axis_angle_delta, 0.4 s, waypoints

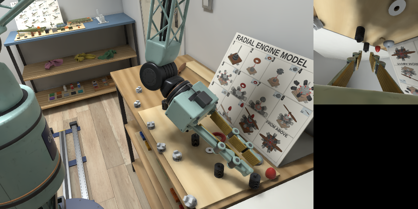R 632 -406 877, 37 -78 -51, 90 43 0, 33. Camera 292 -753 1353, 26 80 -53, 93 -36 -9

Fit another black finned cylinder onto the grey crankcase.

position: 0.8 -1.8 -2.7; rotation: -0.37 -0.60 0.70 0.1
